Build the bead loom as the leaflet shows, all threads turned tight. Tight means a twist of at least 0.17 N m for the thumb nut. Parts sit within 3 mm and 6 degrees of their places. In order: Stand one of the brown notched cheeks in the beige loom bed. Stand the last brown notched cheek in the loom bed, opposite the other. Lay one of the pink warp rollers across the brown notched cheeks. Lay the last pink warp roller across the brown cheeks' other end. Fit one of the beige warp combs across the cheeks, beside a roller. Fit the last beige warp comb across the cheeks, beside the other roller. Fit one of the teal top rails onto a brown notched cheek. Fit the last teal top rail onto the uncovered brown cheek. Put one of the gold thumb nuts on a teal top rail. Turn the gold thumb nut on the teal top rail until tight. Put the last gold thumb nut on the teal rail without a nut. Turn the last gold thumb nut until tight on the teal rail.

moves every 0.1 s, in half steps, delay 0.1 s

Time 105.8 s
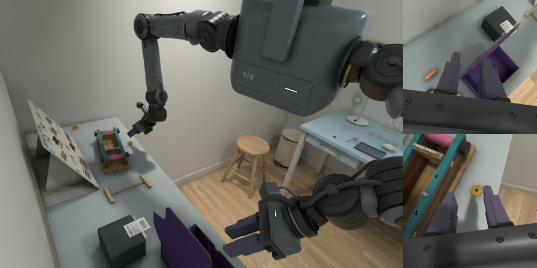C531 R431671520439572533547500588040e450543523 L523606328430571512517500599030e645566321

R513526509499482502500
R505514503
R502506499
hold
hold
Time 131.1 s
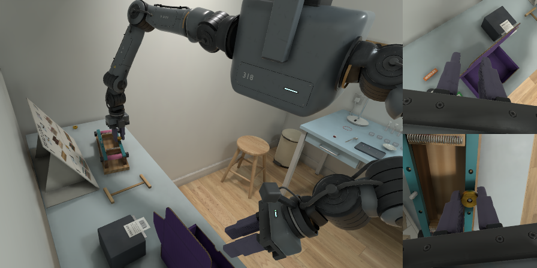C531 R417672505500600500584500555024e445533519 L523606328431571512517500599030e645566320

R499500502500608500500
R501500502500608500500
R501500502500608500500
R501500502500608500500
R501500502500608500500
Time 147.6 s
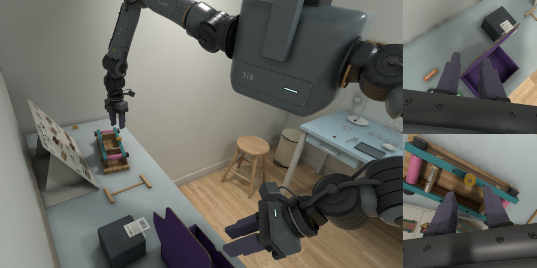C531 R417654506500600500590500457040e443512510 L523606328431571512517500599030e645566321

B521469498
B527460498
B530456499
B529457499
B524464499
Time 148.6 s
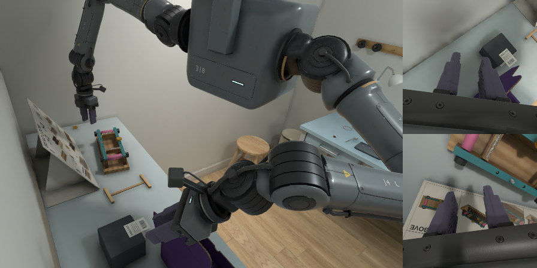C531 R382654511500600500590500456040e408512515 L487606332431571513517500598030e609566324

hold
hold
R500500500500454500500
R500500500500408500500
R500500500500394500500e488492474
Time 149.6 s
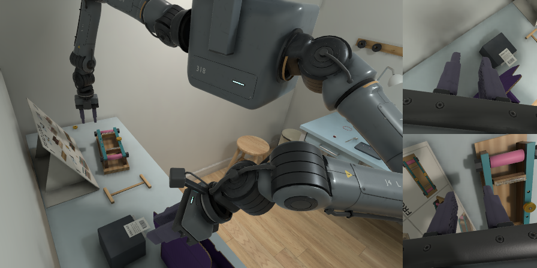C531 R380655513496600504591502542040e405512510 L487606332431571513517500598030e609566324

R470524540518478518500e494528500
R468526539518478520500
R468526539518478520500
R470524538518478518500
R470522538518478520500
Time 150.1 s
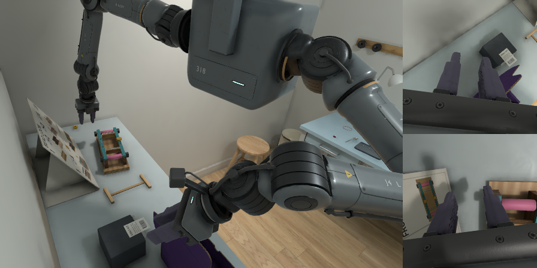C531 R372662524477596518579508561040e405521512 L487606332431571513517500598030e609566323

R470522538518478520500
R470524538518478520500
R468524539518478520500
R469524536518478520500
R471522536520478519500
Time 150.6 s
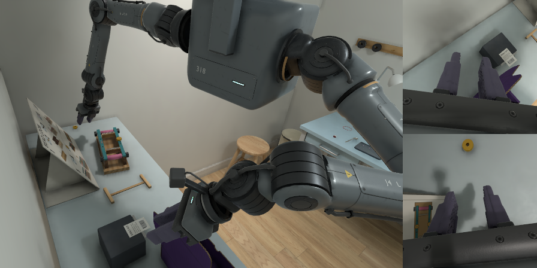C531 R363669535455585526562508578040e409533520 L487606332431571513517500598030e609566324

R471522536518478520500
R469522536518478518500
R471520534518478518500
R473518529515480516500
R482514522512484513500
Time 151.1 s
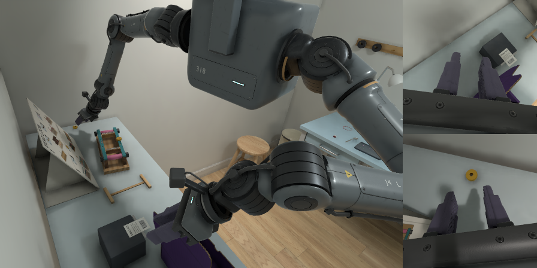C531 R355675545436571529544502590040e420549532 L487606332431571513517500598030e609566324

R487508512507490510500
R493504506
R498502501501498502500
hold
hold
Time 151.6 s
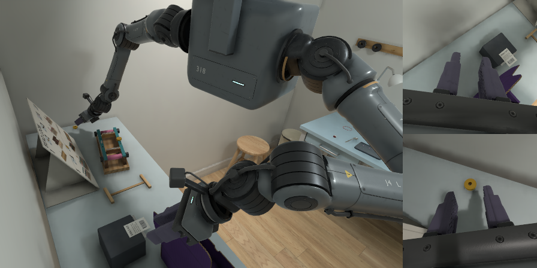C531 R352677547430566528537500593040e425557534 L487606332431571513517500598030e609566324

hold
hold
R502500499
hold
hold
R499500498
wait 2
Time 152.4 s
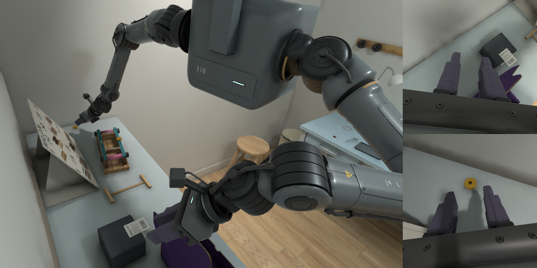C531 R353677547430566528537500593040e425557534 L487606332431571513517500598030e609566324

R487510506
R474522512
R467532514
R463536515
R466532512
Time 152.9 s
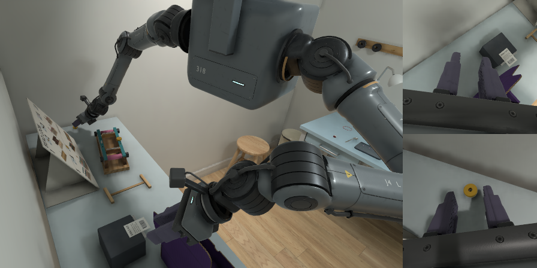C531 R346682550430566528537500593040e428565532 L487606332431571513517500598030e609566324

R476524509
R481518508
R485514507
hold
R498502501
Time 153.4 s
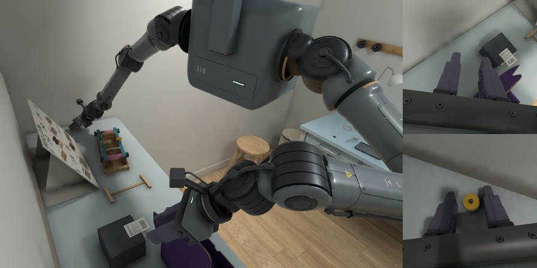C531 R340688552430566528537500593040e430578526 L487606332431571513517500598030e609566324

hold
R500500500500500500460
hold
hold
hold
hold
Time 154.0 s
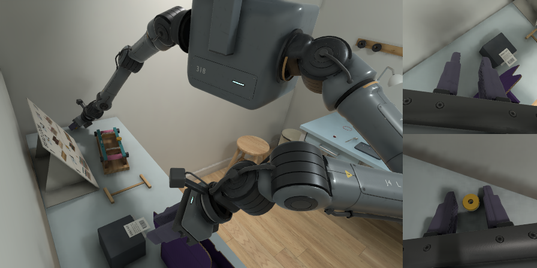C531 R340688552430566528537500593034e430579525 L487606332431571513517500598030e609566324

hold
hold
hold
R500476500
R503454497
R521444479
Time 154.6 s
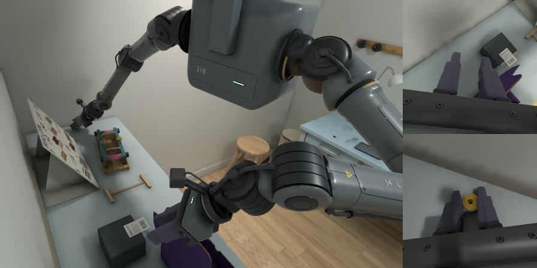C531 R341686552430566528537500593024e430576527 L488606332431571513517500598030e609566324

R546446453
R564454437
R571462431
R572466428
R572468428
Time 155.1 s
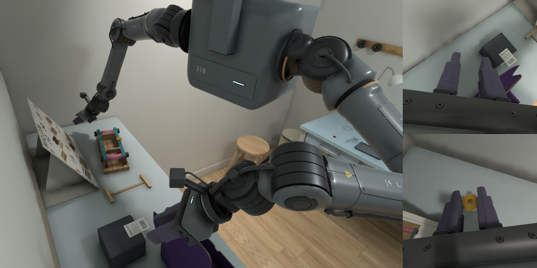C531 R354672539430566528537500593024e421551532 L487606332431571513517500598030e609566324

R570472429
R572476428
R574478427
R574482427
R574484427
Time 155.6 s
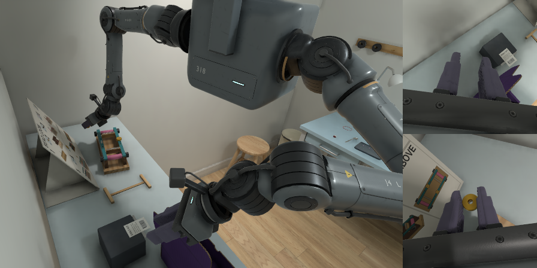C531 R374665519430566528537500593024e415541527 L487606332431571513517500598030e609566324

R573488430
R561492440500500500500
R550494450
R539500457
R525514472
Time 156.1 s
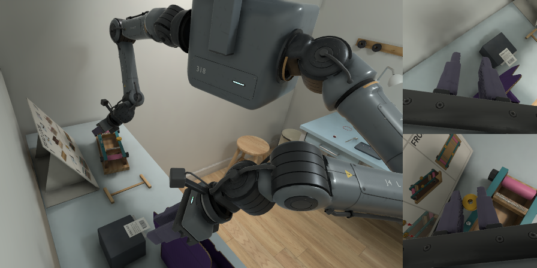C531 R393661501431566528538500593024e422554532 L487606332431571513517500598030e609566324

R511524486
R501516496
hold
hold
hold
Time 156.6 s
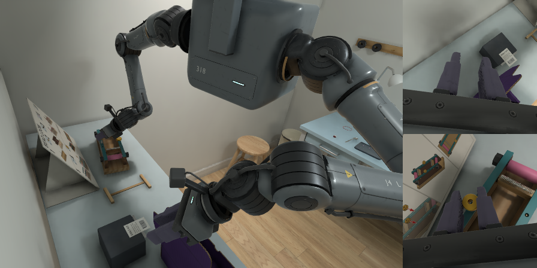C531 R397665497430566528538500593024e427565531 L487606332431571513517500598030e609566324

R500506500
R501512502
R501514502
R500514500
R500514500
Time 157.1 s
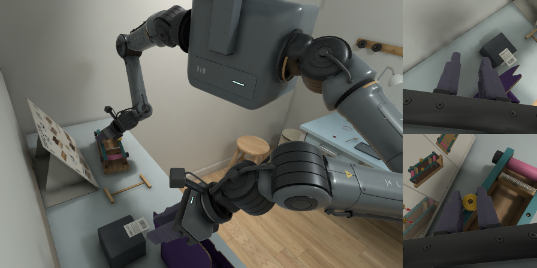C531 R397667498430566528537500593024e427567531 L487606332431571513517500598030e609566324

R502514499
R500508500
hold
hold
R500502500500500500511
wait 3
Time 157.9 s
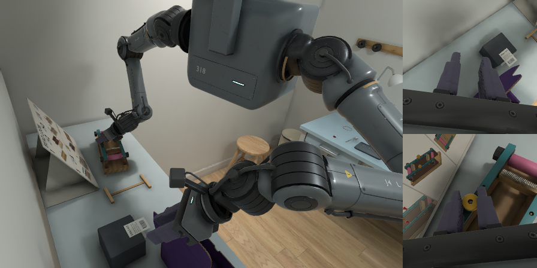C531 R397669497430566528538500593024e429569531 L487606332431571513517500598030e609566324

hold
hold
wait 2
R500502500496500495500
R500502500494500487500
R498500501493500483500
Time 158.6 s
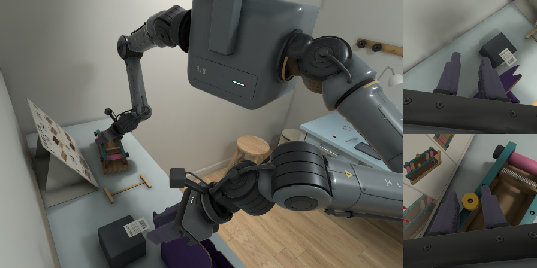C531 R397670497431567528538501593035e428567532 L487606332431571513517500598030e609566324

R501500498492500481500e483432513
R503502497492498480500e475436501
R502502499490498474500e465436488
R504502501489500470500e446432466
R504504499488502468500
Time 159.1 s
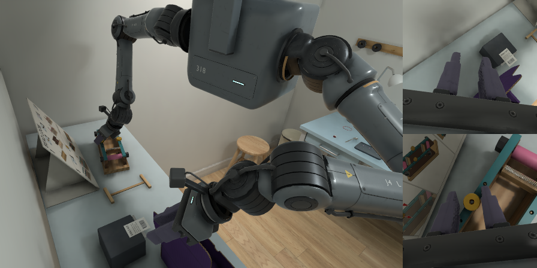C531 R397670497445581521537501593035e422549533 L487606332431571513518500598030e609566324

R506504498488502466500e429436425
R504504501488500466500e444442433
R501502502488500468500e467454454
R502502501488502468500e484466476 Le502498499
R502502499486500469500e498476492
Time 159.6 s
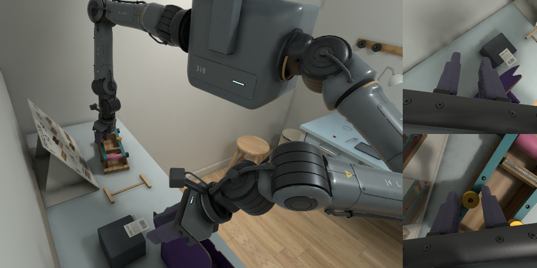C531 R398671497472595511537500593035e407532517 L487606332431571513517500598030e609565324

R502502499487500471500
R504500499490500474500
R504500499492500480500
R501500498494492487500
R500500500498454494500
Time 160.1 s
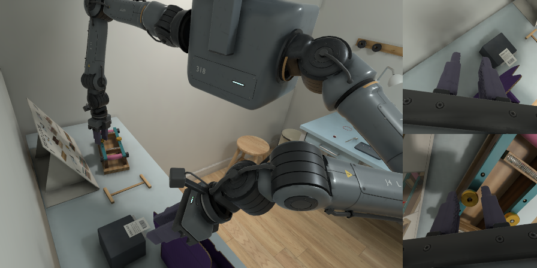C531 R399671497497600501538500593035e406528516 L487606332431571513517500598030e609566323

R500500500499416498500e500502500
R500500500500398500500
R500502500500394500500e501502502
R500500500500394500500e504502507
R500500500500396500500
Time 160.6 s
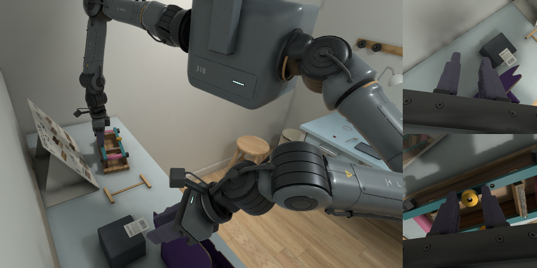C531 R399671497500600500464500593035e406528515 L487606332431571513517500598030e609565323

R500500500500396500500e500500500
R499500498500394500500
R500500500500394500500e500500500
R500500500500394500500
R500500500498396501500e504502505
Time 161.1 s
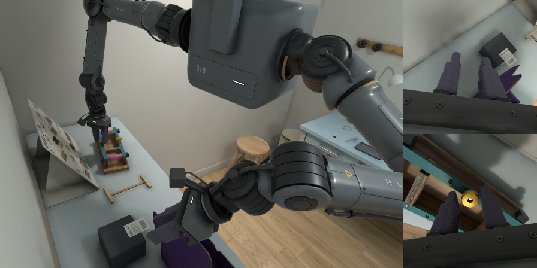C531 R399671497500600500402500519035e406528515 L487606332431571513517500598030e609565324

R500500500498402501500
R500500500500440500500
R500500500500480500500
hold
hold
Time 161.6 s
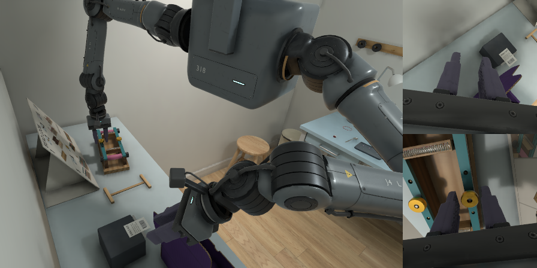C531 R399671497500600500412500453035e406528515 L487606332431571513517500598030e609565324

R499500498500500500465
hold
hold
hold
hold
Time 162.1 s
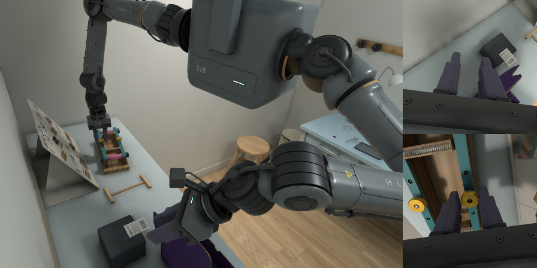C531 R399671497500600500412500453024e406528515 L487606332431571513517500598030e609565324

hold
R500500500500508500500
R500500500500546500500
R500500500500588500500
R500500500500604500500
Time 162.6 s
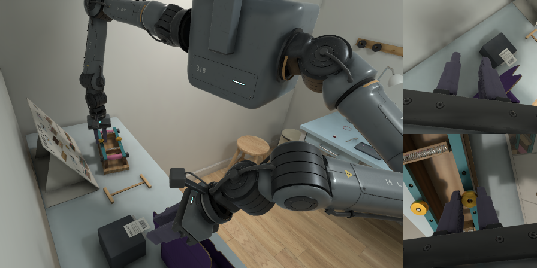C531 R399671497500600500405500468024e406529516 L487606332431571513517500598030e609565324

R501500502500608500500
R501500502499608498500
R501500502499608498500
R502500499500608500500
R502500499499608498500
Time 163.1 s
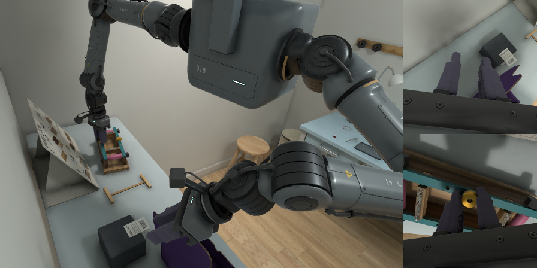C531 R399671497500600500423500564024e408530520 L487606332431571513517500598030e609565324

R502500499499608498500
R502500499500608500500
R502500499499608498500
R502500499499608498500
R502500499500608500500
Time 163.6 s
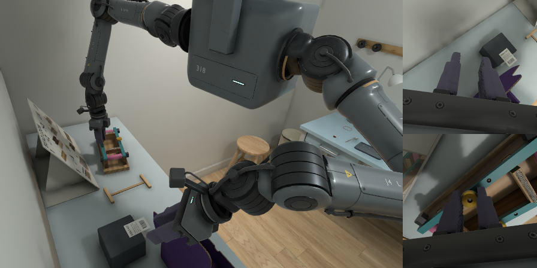C531 R399671497500600500517500599024e410531521 L487606332431571513517500598030e609565324

R502500499500608500500
R502500499499608498500
R502500499499608498500
R501500498500608500500
R501500498500608500500
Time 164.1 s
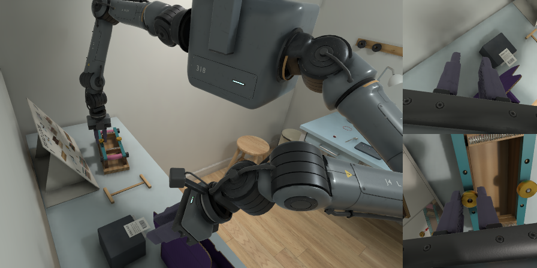C531 R399671497500600500594500535024e410531522 L487606332431571513517500598030e609565324

R501500498499606498500
R501500498500608500500
R501500498500608500500
R499500498500608500500
R499500498500608500500
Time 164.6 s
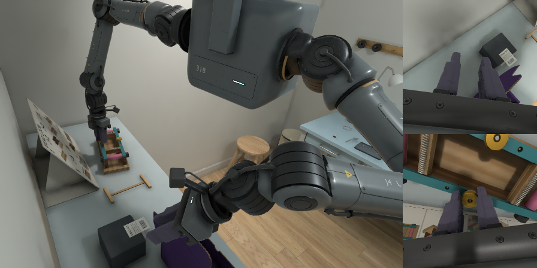C531 R399671497500600500578500438024e411532523 L487606332431571513517500598030e609565324

R499500498500608500510
R499500498500608500508
R500500500500600500500
R500500500500562500500
R500500500500522500500
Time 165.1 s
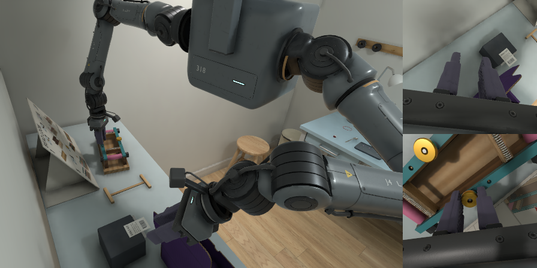C531 R399671497500600500488500401024e411532523 L487606332431571513517500598030e609565324

hold
hold
hold
hold
R500500500500454500500
R500500500500406500500
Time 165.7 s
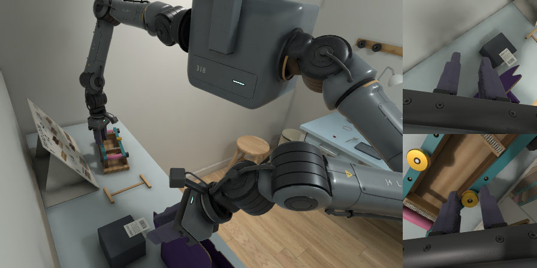C531 R399671497500600500483500401032e411532523 L487606332431571513517500598030e609565324

R500500500500392500500
R500500500500392500500
R500500500500392500500
R500500500500392500500
R500500500500392500500e494496493
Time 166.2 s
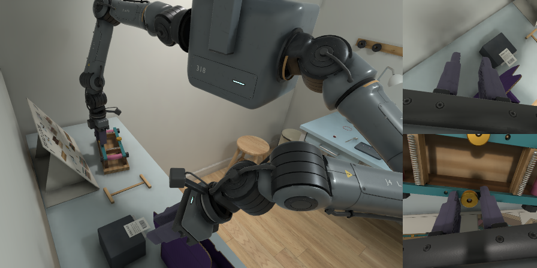C531 R399671497500600500576500435032e411532523 L487606332431571513517500598030e609565324

R500500500500392500500
R500500500500392500500
R498498499498394501500
R500500500500394500500
R500500500500392500500
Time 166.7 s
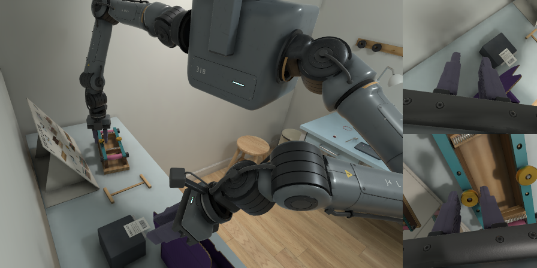C531 R399671497500600500595500532032e410531522 L487606332431571513517500598030e609566323

R500500500500392500500
R500500500500392500500
R500500500500392500500
R500500500500392500500
R500500500500392500500
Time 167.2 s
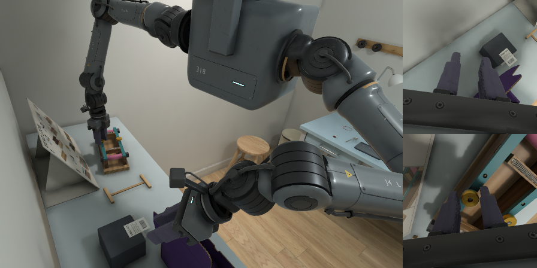C531 R399671497500600500520500598032e410531521 L487606332431571513517500598030e609566323

R500500500500392500500
R500500500498392501500
R500500500498392501500e493496492
R500500500500392500500
R500500500500392500500
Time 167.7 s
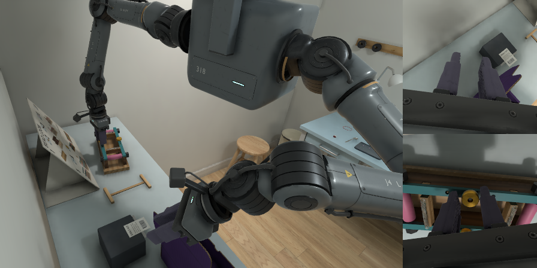C531 R399671497500600500425500566032e409530520 L487606332431571513517500598030e609566323

R500500500500392500500
R500500500500392500468e493496490
R500500500500392500500
R500500500500408500500
R500500500500486500500
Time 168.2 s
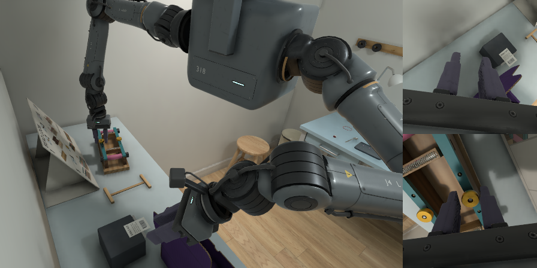C531 R399671497500600500404500471032e407529518 L487606332431571513517500598030e609566323

R500500500500566500500
R500500500500602500500
R500500500500608500500
R500500500500608500500
R501500502500608500500
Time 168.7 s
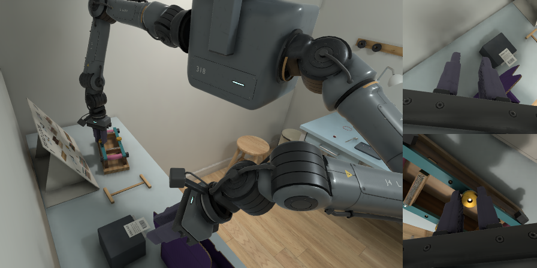C531 R399671497500600500407500537024e408530519 L487606332431571513517500598030e609566323

R502500501500608500500
R502500499500608500500
R502500499500608500500
R502500499500608500500
R502500499500608500500
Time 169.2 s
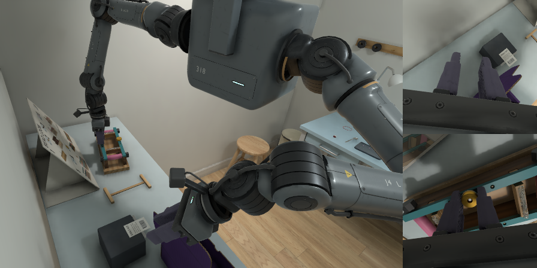C531 R399671497500600500486500599024e409531521 L487606332431571513517500598030e609566323

R502500499500608500500
R502500499499608498500
R502500499499608498500
R502500499500608500500
R502500499500608500500
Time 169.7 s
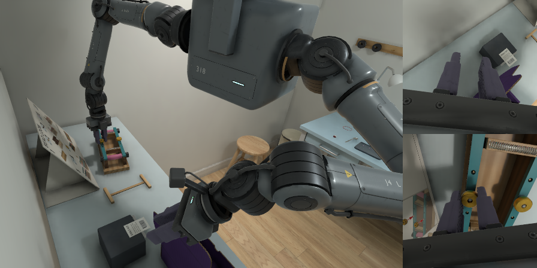C531 R399671497500600500578500562024e410531522 L487606332431571513517500598030e609566323

R502500499499608498500
R501500498499608498500
R501500498500608500500
R501500498499608498500
R501500498499608498500
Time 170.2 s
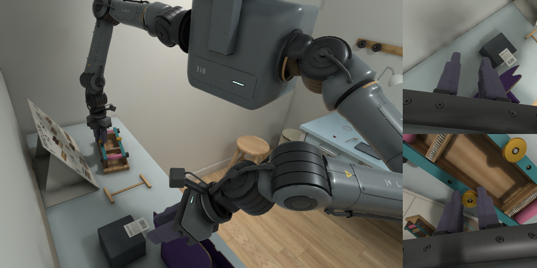C531 R399671497500600500593500464024e411532523 L487606332431571513517500598030e609566323

R499500498500608500500
R499500498500606500500
R499500498500608500510
R500500500500608500508
R500500500498600501500
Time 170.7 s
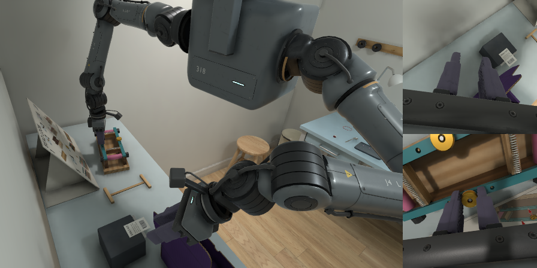C531 R399671497500600500516500401024e411532523 L487606332431571513517500598030e609566323

R500500500500562500500
hold
R500500500500502500500
hold
hold
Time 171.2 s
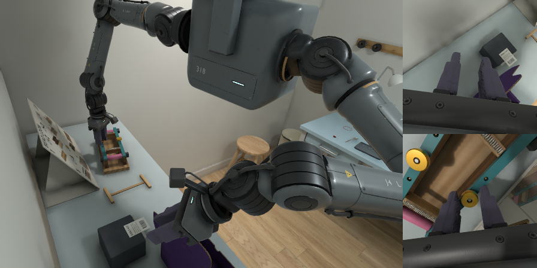C531 R399671497500600500479500402032e411532524 L487606332431571513517500598030e609566323

hold
R500500500500454500500
R500500500500408500500
R500500500500394500500
R500500500500392500500
R500500500500392500500
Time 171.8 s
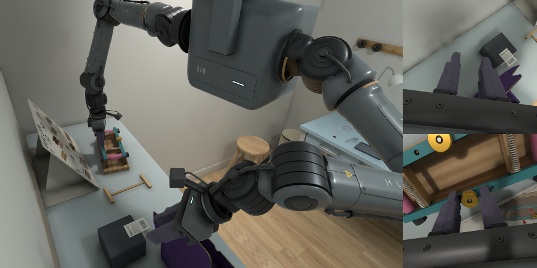C531 R399672497500600500533500406032e411532523 L487606332431571513517500598030e609566323

R500500500500392500500
R500500500500392500500e496496493 Le500498500
R498500501500392500500
R500500500500392500500
R499500498500392500500
